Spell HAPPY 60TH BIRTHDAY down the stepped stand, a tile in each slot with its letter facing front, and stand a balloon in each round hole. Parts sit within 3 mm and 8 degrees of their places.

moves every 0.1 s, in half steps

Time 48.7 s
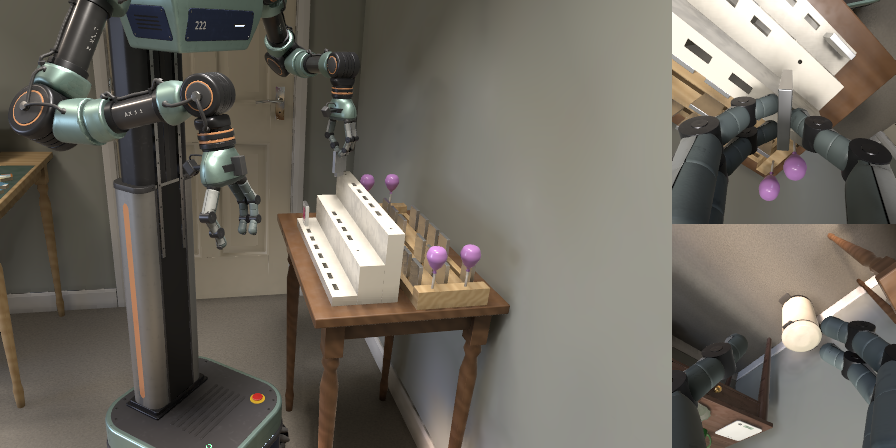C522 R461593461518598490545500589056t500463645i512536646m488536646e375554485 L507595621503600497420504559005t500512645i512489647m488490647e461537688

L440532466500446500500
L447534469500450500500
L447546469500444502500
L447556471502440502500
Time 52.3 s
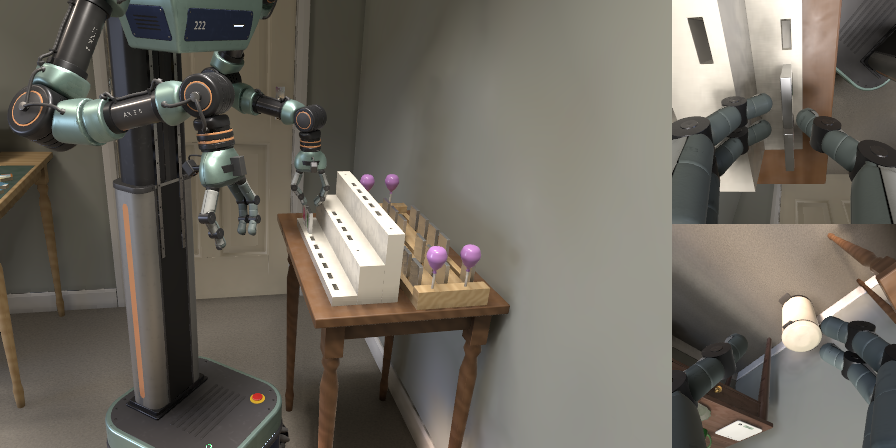C522 R461593461518598490545500589056t500463645i512536646m488536646e375554485 L490627612504600500400504494019t500519646i512483647m488482647e419555650

L547416489502580502500
L571428483502592504500
L588440479502600504500
L596450478502600504500
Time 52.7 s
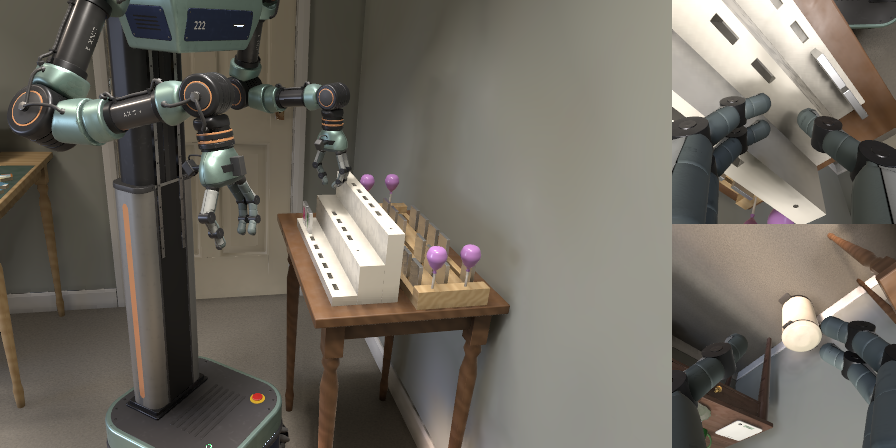C522 R461593461518598490545500589056t500463645i512536646m488536646e375554485 L506612609503600499420502560020t500519646i512482647m488482647e435560651

L598462478502598504500
L600474476502598502500
L604492475500600502500
L600512476500600502500
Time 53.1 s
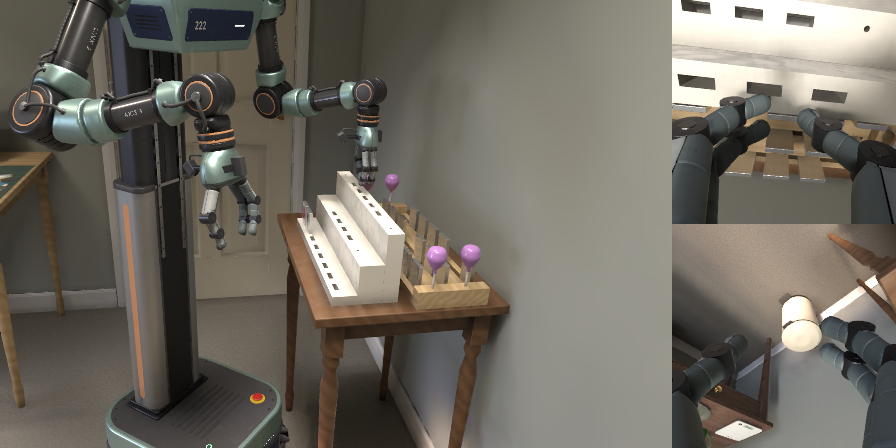C522 R461593461518598490545500589056t500463645i512536646m488536646e375554485 L528608603500600500481500598020t500519646i512482647m488482647e458564645

L598530476498600500500
L594542476498598500500
L592546479498598500500
L590546479498598500500
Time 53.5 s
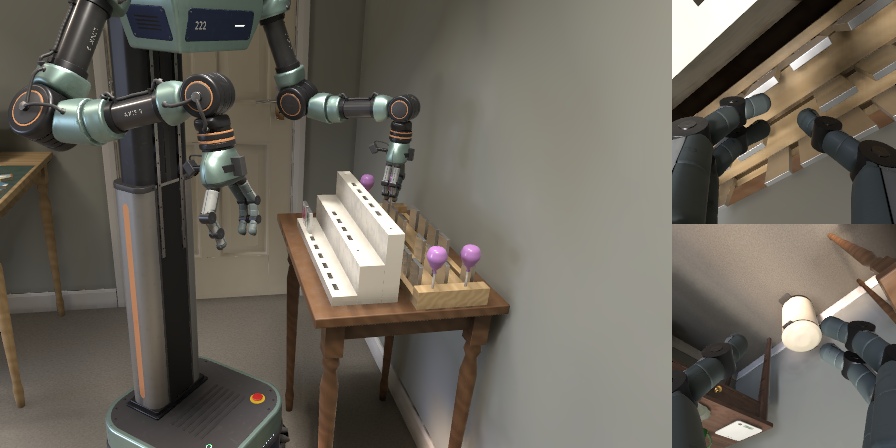C522 R461593461518598490545500589056t500463645i512536646m488536646e375553485 L547616598498600499544502590020t500519646i512482647m488482647e476562634

L586546479498594500500
L580542480496586498500
L569536483496570498500
L553528489498546498500
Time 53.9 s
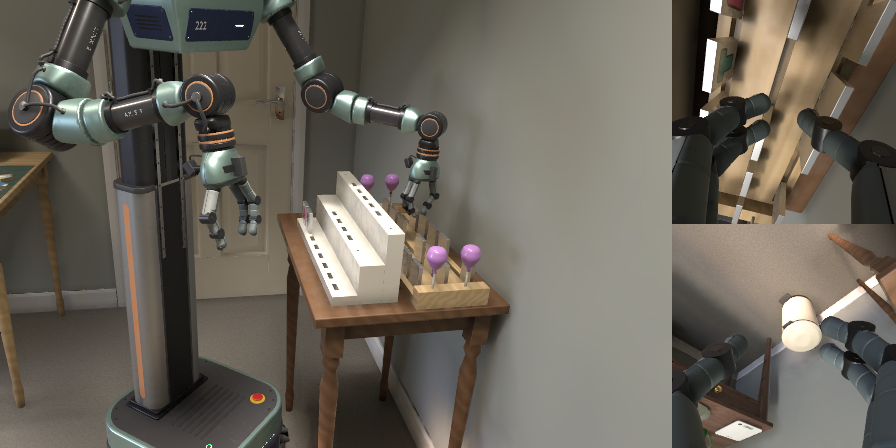C522 R461594461518598490545500589056t500463645i512536646m488536646e375553485 L565626594496600499588504547020t500519646i512482647m488482647e493554623

L533516493500526498500
L512504497
hold
hold
